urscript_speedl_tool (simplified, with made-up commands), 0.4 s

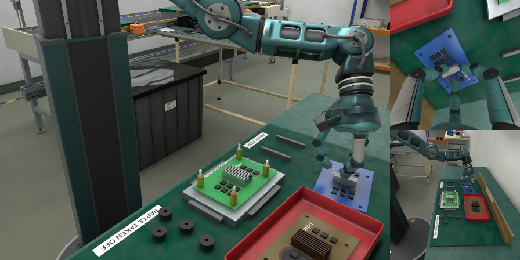R 305 376 571, 0 100 0, 0 0 100, 31, tips 0 -24 152, 21 12 152, -21 12 152. Base. Camera 428, 0 46 89, 100 0 0

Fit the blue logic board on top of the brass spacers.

speedl(in_tool([-0.001, 0.000, 0.004, 0.00, 0.00, 0.00]), a=5)
rq_move(201)
set_thumb([0.000, 0.000, 0.000])
set_index([0.000, 0.000, 0.000])
set_middle([0.000, 0.000, 0.000])
set_base([0.000, 0.000, 0.000])
